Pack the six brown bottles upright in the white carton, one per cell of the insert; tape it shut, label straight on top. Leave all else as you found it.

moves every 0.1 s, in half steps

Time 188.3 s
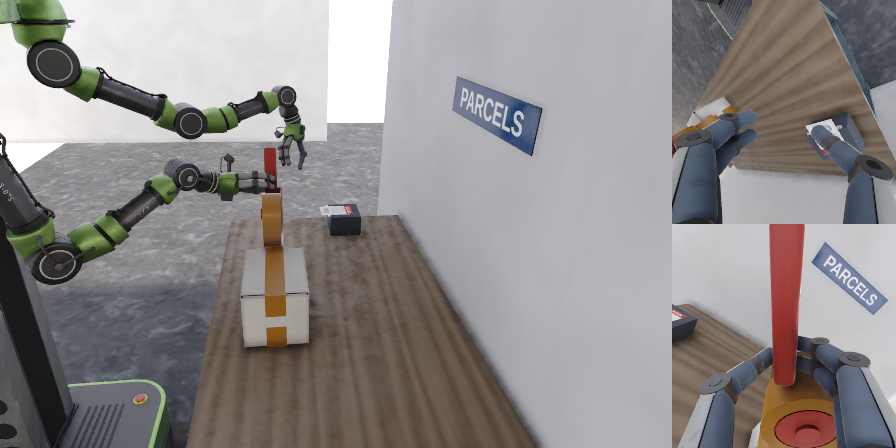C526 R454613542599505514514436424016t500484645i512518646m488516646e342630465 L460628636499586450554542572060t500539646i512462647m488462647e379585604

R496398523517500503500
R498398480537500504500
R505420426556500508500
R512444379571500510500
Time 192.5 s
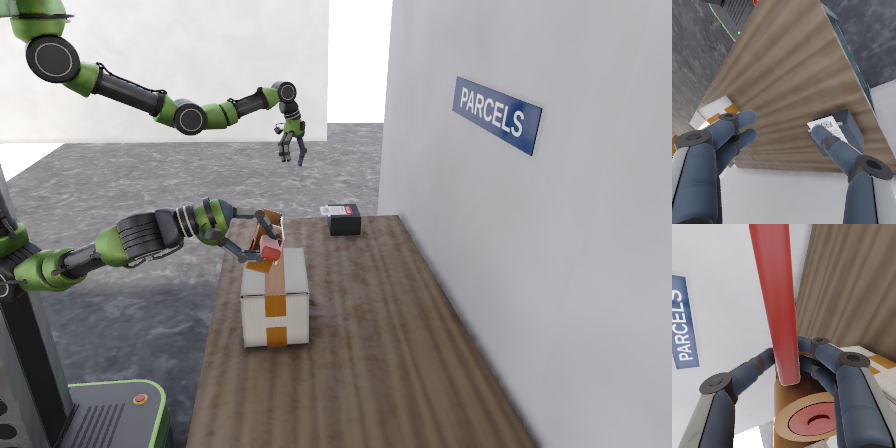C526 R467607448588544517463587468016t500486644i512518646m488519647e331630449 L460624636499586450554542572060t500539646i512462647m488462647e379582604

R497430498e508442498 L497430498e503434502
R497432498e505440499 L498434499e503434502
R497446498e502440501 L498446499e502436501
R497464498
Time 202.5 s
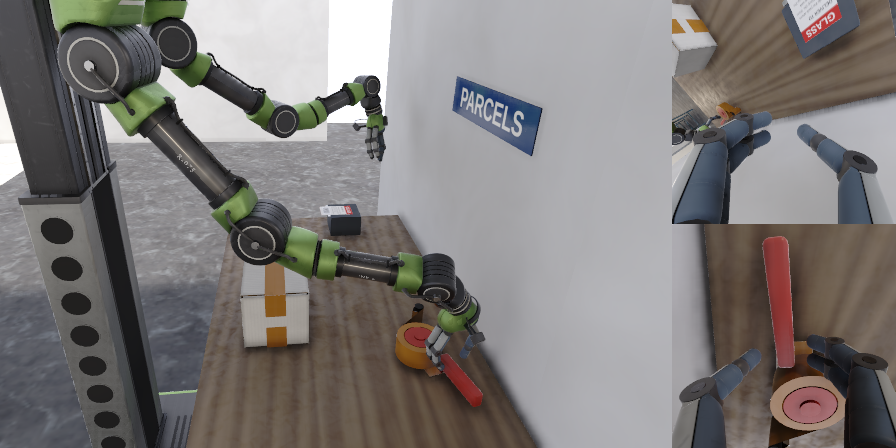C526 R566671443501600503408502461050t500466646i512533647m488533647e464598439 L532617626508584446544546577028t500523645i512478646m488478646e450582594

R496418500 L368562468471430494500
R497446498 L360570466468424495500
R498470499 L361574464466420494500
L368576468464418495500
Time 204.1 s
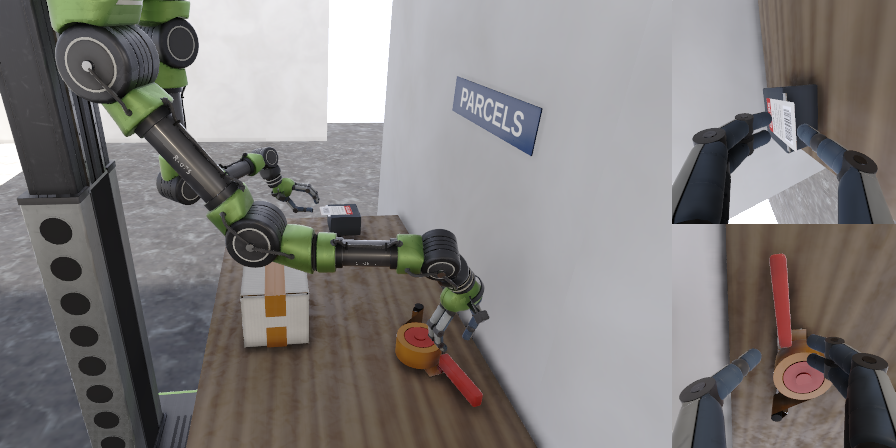C526 R565660443500600503408502461050t500466646i512533647m488533647e463599439 L478662621589546501454589507028t500523645i512478646m488478646e388618548

L483532513485464498500
L489518507491478499500
hold
hold
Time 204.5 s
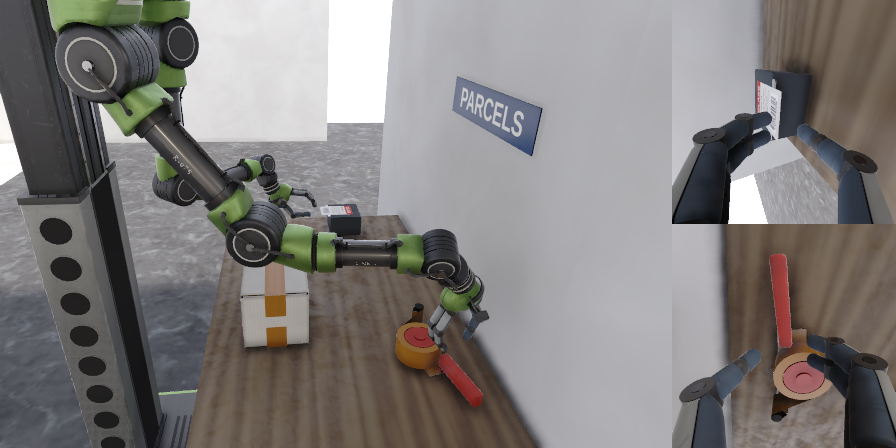C526 R565660443500600503408502461050t500466646i512533647m488533647e463599439 L476666623588545512455589494028t500523645i512478646m488478646e386618546

L497500501
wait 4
L501500503
hold
hold
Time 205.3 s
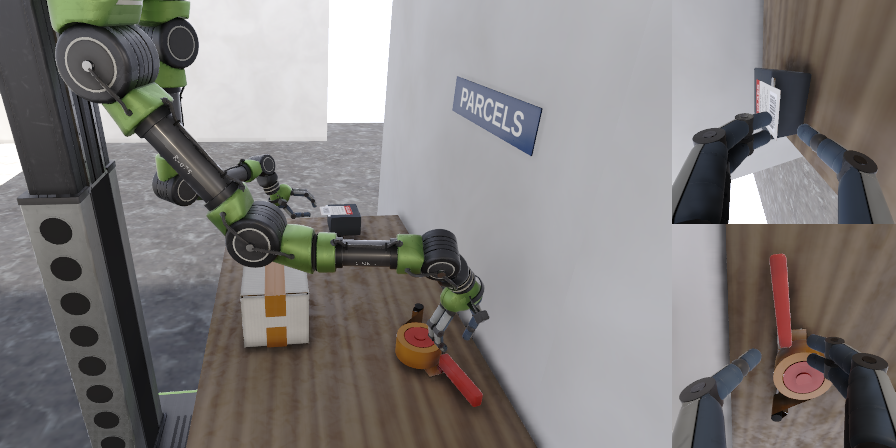C526 R565660443500600503408502461050t500466646i512533647m488533647e463599439 L476666624588546512455589494028t500523645i512478646m488478646e386618546

hold
hold
L512506503
L528512507
L542514508
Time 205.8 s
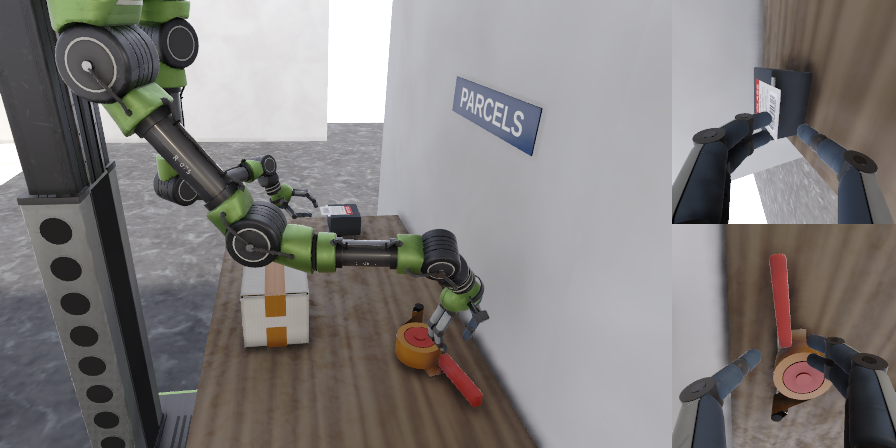C526 R565660443500600503408502461050t500466646i512533647m488533647e463599439 L477667624588546512455589494028t500523645i512478646m488478646e387618548

L546512509
L547506507
L541502506
L530498504
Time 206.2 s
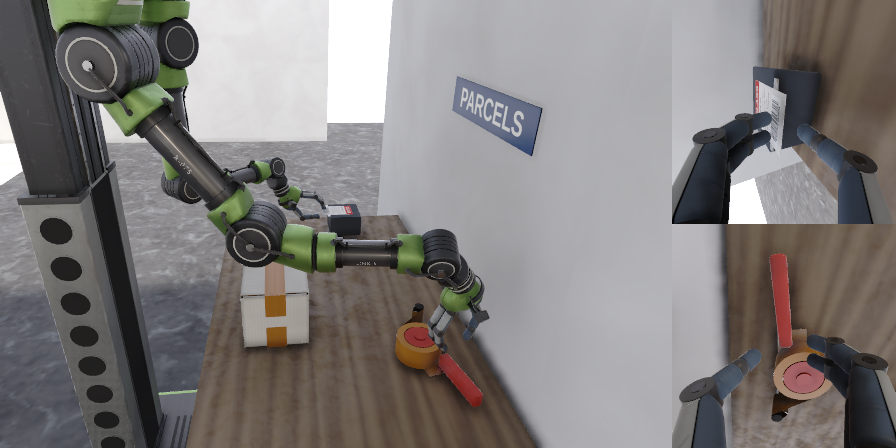C526 R566660443500600503408502461050t500466646i512533647m488533647e463599439 L485669626588546512455589494028t500523645i512478646m488478646e390618552

hold
hold
hold
hold
Lt500496500i500503500m500504500
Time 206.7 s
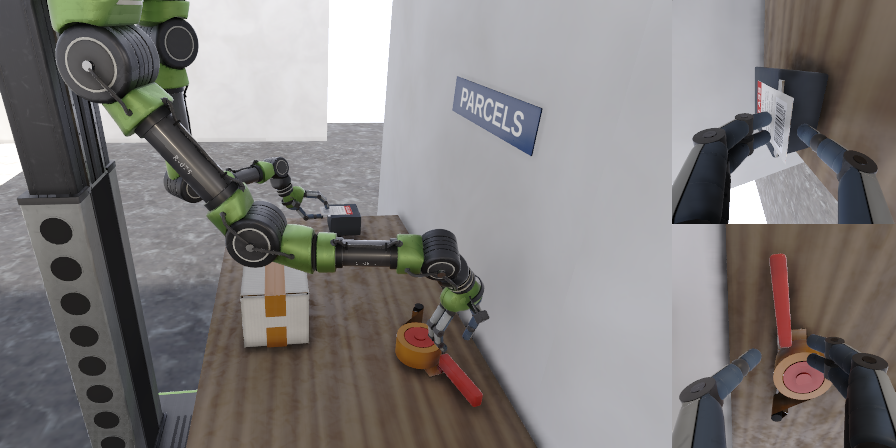C526 R565660443500600503408502461050t500466646i512533647m488533647e463599439 L487669626588546512455589494028t500523645i512478646m488478646e391618553

Li500504500
Lt500496500m500504500
Lt500496500i500504500m500504500
Lt500496500i500504500m500504500
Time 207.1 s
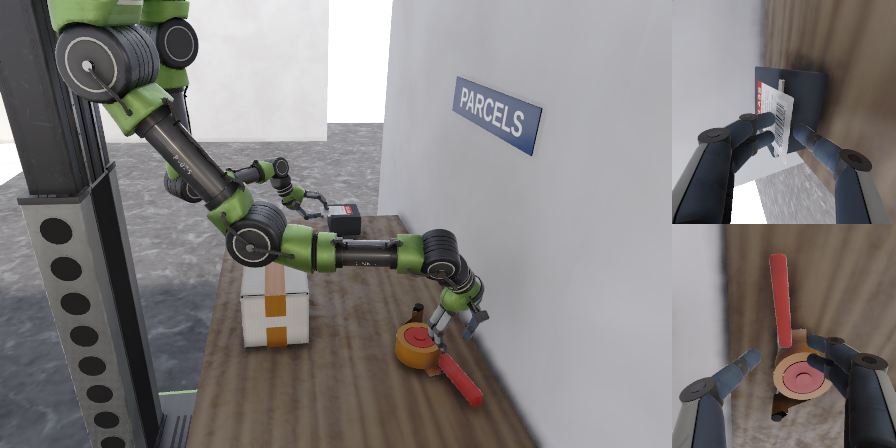C526 R565660443500600503408502461050t500466646i512533647m488533647e463599439 L487669626588546512455589494018t500518645i512483646m488483646e391618553

Lt500496500i500504500m500504500
Lt500496500i500504500m500505500
Lt500496500i500504500m500504500
Lt500496500i500504500m500505500
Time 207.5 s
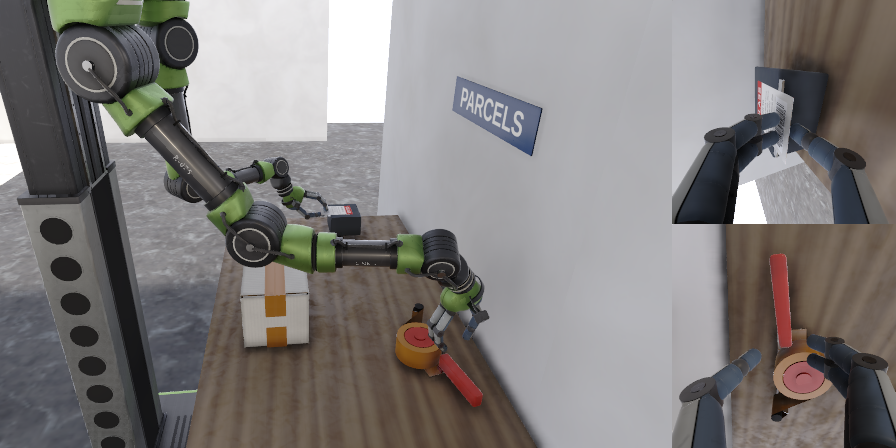C526 R565660443500600503408502461050t500466646i512533647m488533647e463599439 L487669626588546512455589494009t500514645i512487646m488488646e391618553

Lt500496500i500504500m500505500
Lt500496500i500504500m500505500
Lt500496500i500504500m500499500
L496498500t500496500i500500501
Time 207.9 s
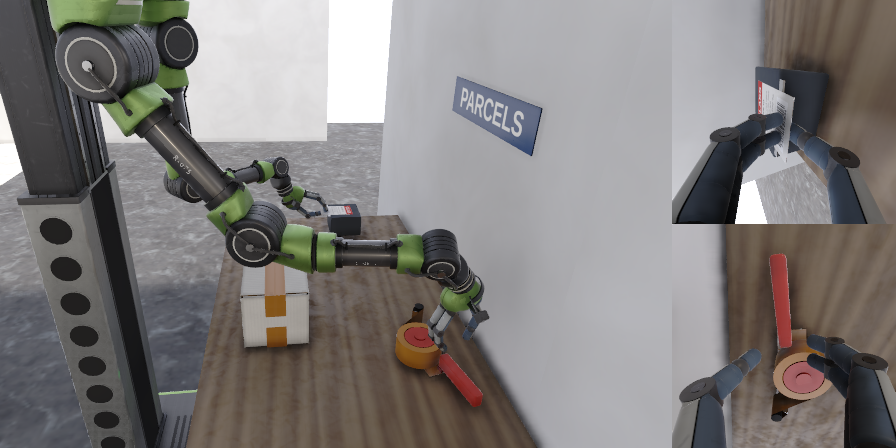C526 R565660443500600503408502461050t500466646i512533647m488533647e463599439 L487669626588545512455589494002t500509645i512490647m488490647e391618553

L489492498t500499499i500501499m500503499
L480480498t500496498i500505498m500507498
L470470496t500492496i500509496m500510497
L464462495t500491496m500509497
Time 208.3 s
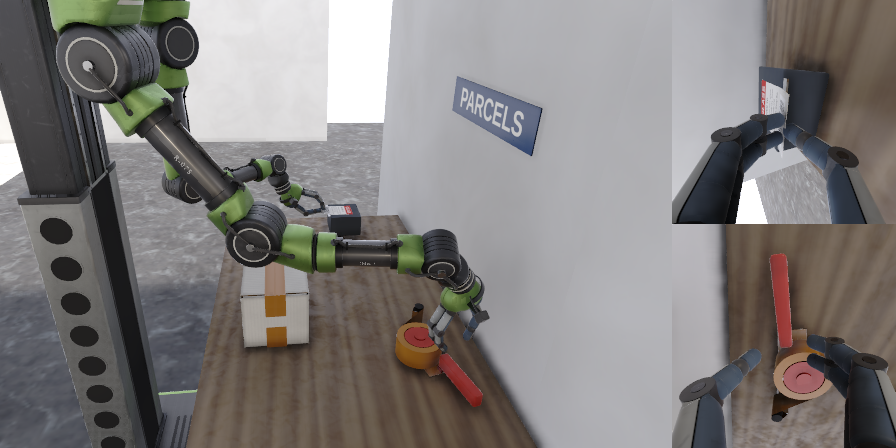C526 R566661443500600503408502461050t500466646i512533647m488533647e463599439 L485666626588545513455589494000t500507645i512493646m488493646e390618552

L460456493t500491496i500507497
L462446494
L472434497m500507497
L480424498
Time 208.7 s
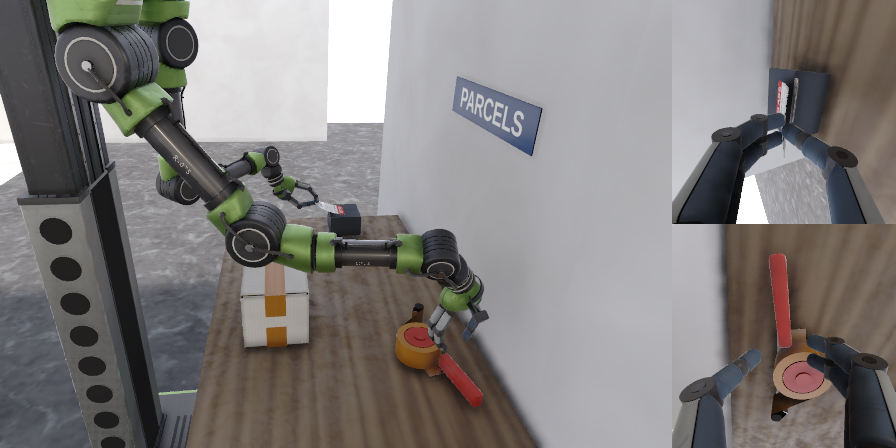C526 R565660443500600503408502461050t500466646i512533647m488533647e463599439 L479658625588546512455589494000t500506644i512493646m488493646e388618549

L484416500
L485412498
L483406497
L481400496
